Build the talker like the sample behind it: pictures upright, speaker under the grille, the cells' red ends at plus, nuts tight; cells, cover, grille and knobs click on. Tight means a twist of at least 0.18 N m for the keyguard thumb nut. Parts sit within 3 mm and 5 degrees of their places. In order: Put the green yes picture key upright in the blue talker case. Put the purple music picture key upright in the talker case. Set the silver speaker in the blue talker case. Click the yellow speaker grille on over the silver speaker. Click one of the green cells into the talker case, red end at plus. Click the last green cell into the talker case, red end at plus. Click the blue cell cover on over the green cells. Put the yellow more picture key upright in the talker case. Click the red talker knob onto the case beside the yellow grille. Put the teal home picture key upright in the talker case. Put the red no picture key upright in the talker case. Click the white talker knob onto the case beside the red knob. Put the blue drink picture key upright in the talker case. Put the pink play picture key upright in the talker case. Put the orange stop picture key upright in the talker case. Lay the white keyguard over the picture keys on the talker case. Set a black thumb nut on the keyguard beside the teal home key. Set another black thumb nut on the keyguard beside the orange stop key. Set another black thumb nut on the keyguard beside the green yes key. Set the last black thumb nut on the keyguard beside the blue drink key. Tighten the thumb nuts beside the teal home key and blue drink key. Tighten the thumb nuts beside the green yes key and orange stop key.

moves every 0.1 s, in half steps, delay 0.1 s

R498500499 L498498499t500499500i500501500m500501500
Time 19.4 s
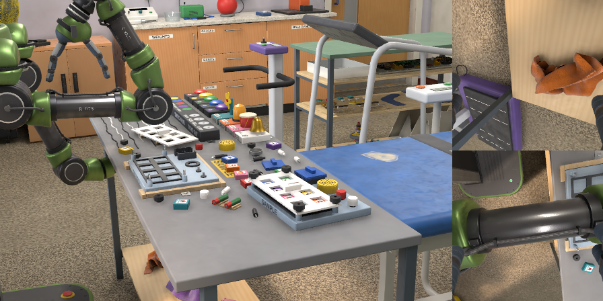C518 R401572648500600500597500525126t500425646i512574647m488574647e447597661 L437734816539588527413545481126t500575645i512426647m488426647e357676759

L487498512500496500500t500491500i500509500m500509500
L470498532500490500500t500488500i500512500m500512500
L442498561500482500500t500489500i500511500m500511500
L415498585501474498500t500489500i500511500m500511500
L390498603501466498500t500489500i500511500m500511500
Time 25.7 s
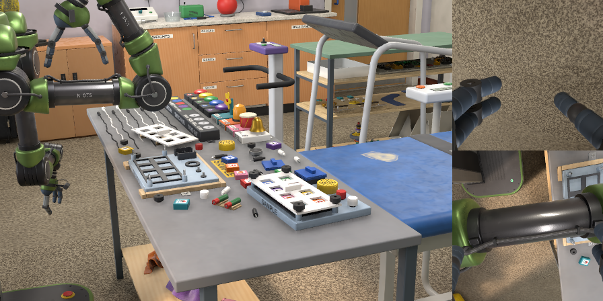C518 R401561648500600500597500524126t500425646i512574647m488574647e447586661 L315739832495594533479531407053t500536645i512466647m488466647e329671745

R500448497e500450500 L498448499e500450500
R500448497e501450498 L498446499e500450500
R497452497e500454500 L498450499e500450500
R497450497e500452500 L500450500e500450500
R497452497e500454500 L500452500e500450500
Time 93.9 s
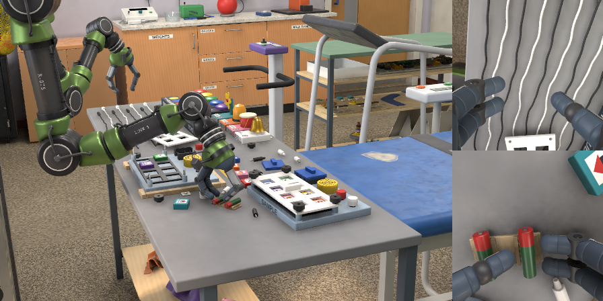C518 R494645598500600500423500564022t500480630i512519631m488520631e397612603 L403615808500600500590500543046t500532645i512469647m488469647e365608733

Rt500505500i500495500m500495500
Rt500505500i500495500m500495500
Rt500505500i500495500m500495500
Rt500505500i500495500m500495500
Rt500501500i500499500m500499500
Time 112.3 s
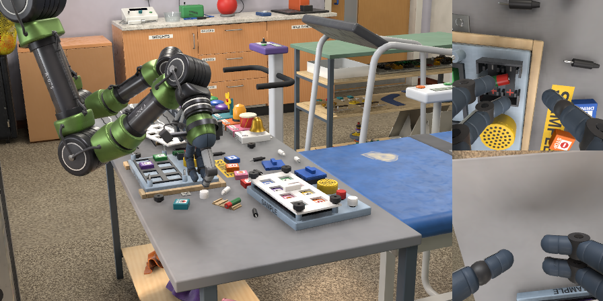C518 R486615548500600500466500594024t500479629i512520631m488520631e415608592 L478628684497600499595503531039t500524649i512460646m488476649e385607700

L649502566501522496500
L643512563502522494500
L614538551502518494500
L579564537501514496500
L541572520500510497500
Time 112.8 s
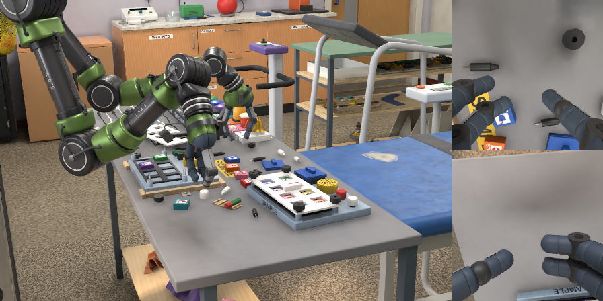C518 R486615548500600500466500594024t500479629i512520631m488520631e415608592 L509632696499600501599501516039t500523649i512459646m488476649e408597702

L516562509
L502540501
hold
L497504500
hold
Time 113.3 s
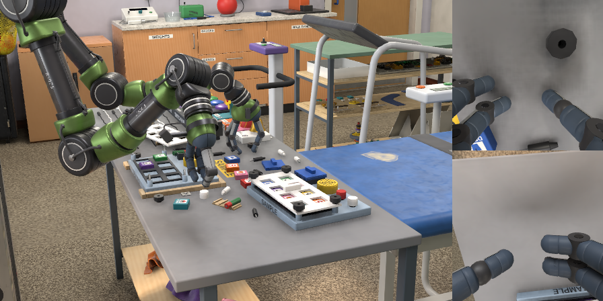C518 R486615548500600500466500594024t500479629i512520631m488520631e415608592 L513642698499600501599500513039t500523649i512459646m488476649e410595703

hold
L497472500t500502496i500516500m500500497
L489446498500498500500t500510496i500508500m500491497
L456428480500492500500t500511497i500505500
L415434464499486502500t500508499
L380454446499480502500
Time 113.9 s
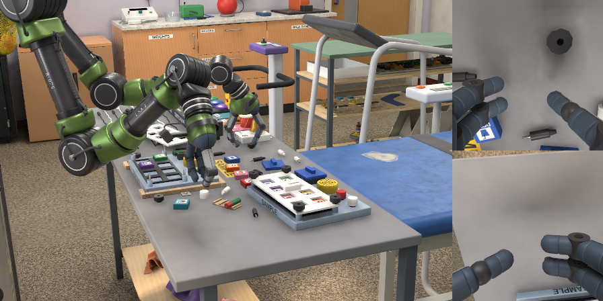C518 R486615548500600500466500594024t500479629i512520631m488520631e415608592 L511635697500600501599500514044t500531646i512468646m488471647e409596702

L360476439497478503500
L352490435499476504500
L354496437499476504500
L368498441499480504500
L386500449497484503500
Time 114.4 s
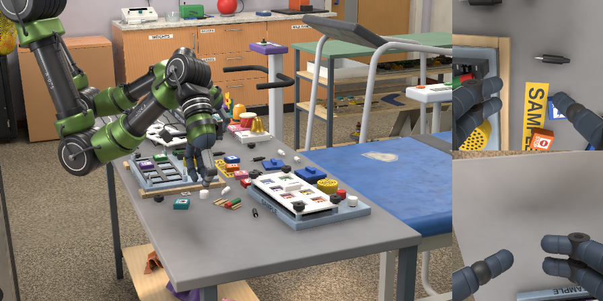C518 R486615548500600500466500594024t500479629i512520631m488520631e415608592 L482629684499600500595501530050t500534645i512467646m488467646e389606699

L417506465497488503500
L447514478
L475512492
hold
hold
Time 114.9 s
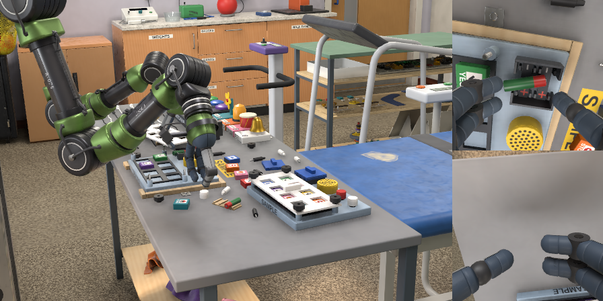C518 R486615548500600500466500594024t500479629i512520631m488520631e415608592 L465630677497600499592503538050t500534645i512467646m488467646e377610700

L497500500
hold
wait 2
L498504499513490503500
L498508496523482507500
L498512496528478508500
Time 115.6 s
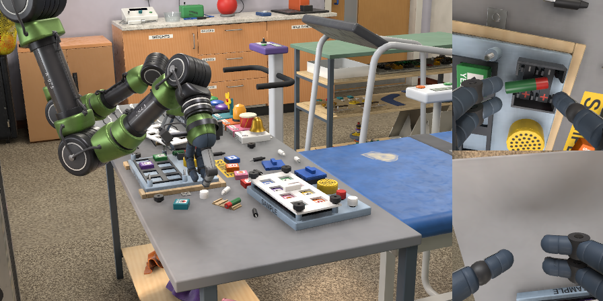C518 R486615548500600500466500594024t500479629i512520631m488520631e415608592 L465631677496600502591503541050t500534645i512467646m488467646e377609700

L500516497524482505500
L497520500516490503500
L497520500
L496516502
L497514503
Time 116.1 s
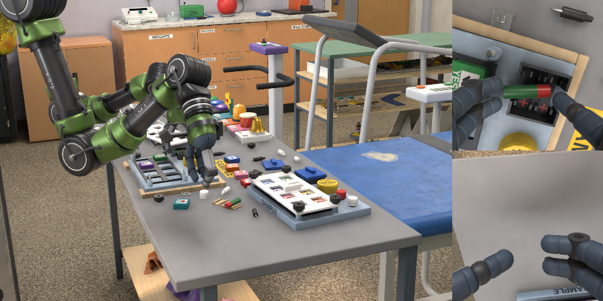C518 R486615548500600500466500594024t500479629i512520631m488520631e415608592 L464635677492598515587499550050t500534645i512467646m488467646e380608696

L499508502500500500500
L499504502
hold
hold
Lt500495500i500505500m500505500
hold
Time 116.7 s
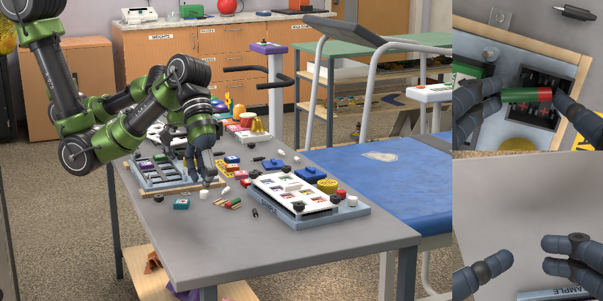C518 R486615548500600500466500594024t500479629i512520631m488520631e415608592 L465637677492598516587499550050t500534645i512467646m488467646e380608696

Lt500495500i500505500m500505500
Lt500501500i500499500m500505500
Lm500505500
Lm500505500
Lm500505500
Lm500502500
Lt500492498i500507499m500506498
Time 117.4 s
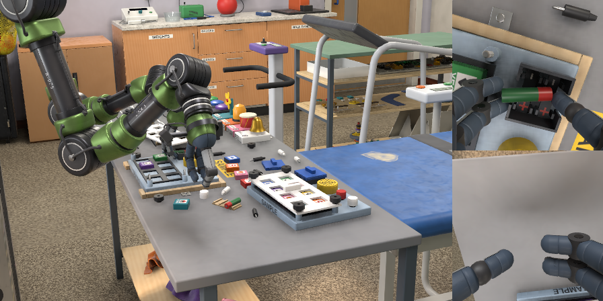C518 R486615548500600500466500594024t500479629i512520631m488520631e415608592 L464637677492598516587499550045t500533646i512468647m488474647e380608696

Lt500483495i500513497m500512496
Lt500478493i500517496m500517494
hold
Lt500479494i500517496m500518495
hold
L497494500
L497492500
L499490502
L499488502
hold
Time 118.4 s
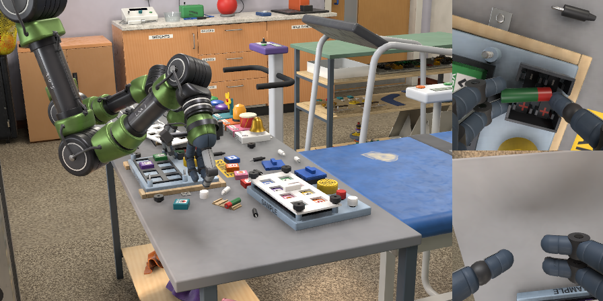C518 R486615548500600500466500594024t500479629i512520631m488520631e415608592 L465636677492598516587499549039t500530644i512471646m488476647e380608696

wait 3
Lt500490497i500508498m500509497
Lt500501500i500501500m500501500
Lt500501500i500499500m500499500
hold
L496496502
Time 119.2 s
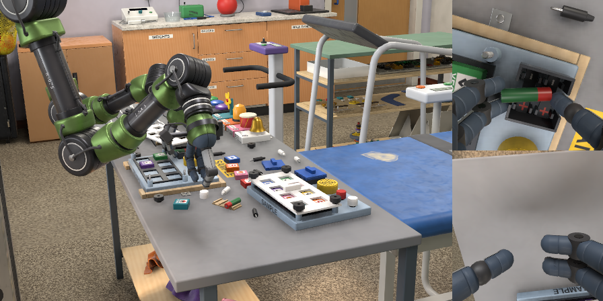C518 R486615548500600500466500594024t500479629i512520631m488520631e415608592 L465636677492598516587499550043t500531644i512469647m488474647e380608696

hold
hold
Li500501500
R495498515498496499500t500505500i500495500m500495500 L497498503498500499500t500504500i500497500m500497499
R491498537500492497500 L497498503494500498500m500496499
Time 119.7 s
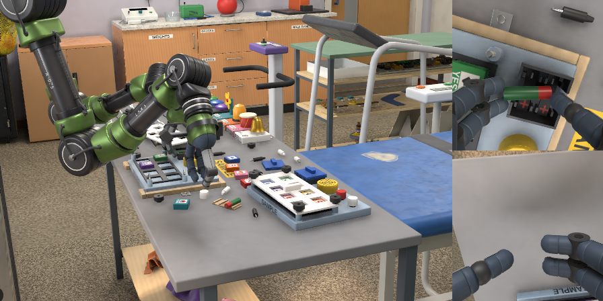C518 R486615548500600500466500594024t500479629i512520631m488520631e415608592 L464635677492598515587499550043t500531644i512469647m488473647e380608696

R487500573502482494500t500505500i500495500m500495500 L497500503491500495500
R482502606505470491500t500505500i500495500m500495500 L496500505487502491500t500501500
R477504631508460488500t500505500i500495500m500495500 L496500507485502490500t500499500
R475504645509454487500t500505500i500495500m500495500 L496500507485502490500m500500501
R474504649512450486500t500505500i500495500m500495500 L496500505487500491500
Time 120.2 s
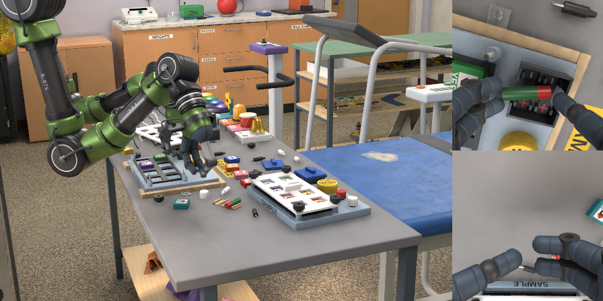C518 R484616564504600502451500587009t500486629i512513631m488513631e406611598 L465635677496600508587499549049t500534644i512466646m488470646e377609698

R475506651513446488500t500505500i500495500m500495500 L496502505490500494500
R474506649513444488500t500505500i500495500m500495500 L496504505493500496500
R475506651516442488500t500501500i500499500m500499500
R475506651518442489500t500506496i500495497m500495497 L497506503
R477504649521440491500t500514489i500488493m500488493 L497506503
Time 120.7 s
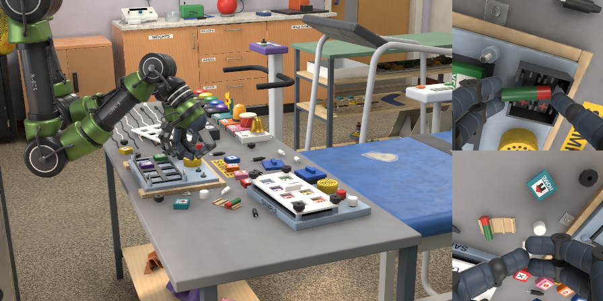C518 R481617597511598514421500561000t500493629i512507631m488507631e390612603 L465636678501600501588499548047t500532644i512466646m488469647e374610700

R477504649521440491500t500520482i500483488m500483488 L497508503
R478504650521442494500t500518485i500485490m500485490 Lt500502501
R477506652520444496500t500512491i500489493m500489493
R478506650521444497500t500506497i500494498m500494498
R479510649520446499500t500501500i500498500m500498500 Lt500502500
